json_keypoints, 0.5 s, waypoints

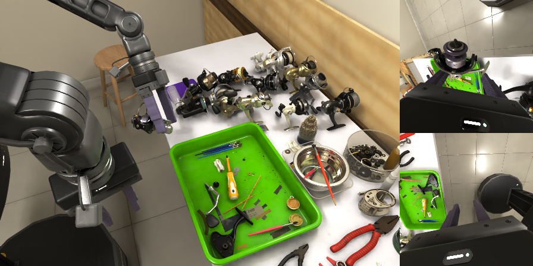R 469 -265 216, 1 12 -99, -98 -20 -3, 40. L 610 9 128, 8 -58 -81, 42 76 -50, 87. Camera 554 -554 660, 17 67 -72, 94 -33 -8
{"right": {"points": [468.1, -279.2, 335.1, 498.8, -259.3, 216.9, 439.6, -271.3, 214.9]}, "left": {"points": [600.0, 78.4, 224.7, 632.3, 49.0, 100.8, 587.0, -31.9, 154.5]}}

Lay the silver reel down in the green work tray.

{"right": {"points": [468.4, -277.3, 335.1, 498.5, -258.3, 216.7, 440.2, -270.0, 214.9]}, "left": {"points": [641.3, 8.9, 224.5, 693.9, -30.5, 112.8, 608.8, -75.1, 131.3]}}
